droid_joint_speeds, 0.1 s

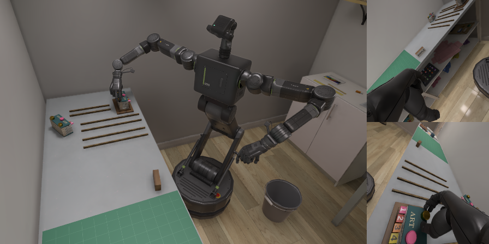R joints 63 101 -89 83 140 -51 -80, 303 -583 917, 0 0 -100, 79 61 0, 31, tips 14 24 124, 24 70 125, 7 70 126, -10 40 66, -21 40 59. L joints 43 100 -59 118 115 -42 -44, 327 377 968, 0 0 -100, -64 77 0, 52, tips 15 -1 124, 15 -93 125, 6 -44 74, -9 -40 66, -21 -39 60. Torso joints 337. Base. Camera 1196 576 1811, -66 -45 -61, -60 80 6

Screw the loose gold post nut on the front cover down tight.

[0.02, 0.05, 0.11, 0.01, -0.07, -0.11, 0.09, 0.67, 0.000, 0.000, 0.000, 0.000, 0.000, 0.000, 0.000, 0.000, 0.000, 0.000, 0.000, 0.000, 0.000, -0.010, 0.012, 0.00, 0.00, 0.00, 0.00, 0.01, 0.00, -0.01, 0.45, 0.000, 0.000, 0.000, 0.000, 0.000, 0.000, 0.000, 0.000, 0.000, 0.000, 0.000, 0.000, 0.000, 0.000, 0.000, 0.000, 0.000, 0.000, 0.00]
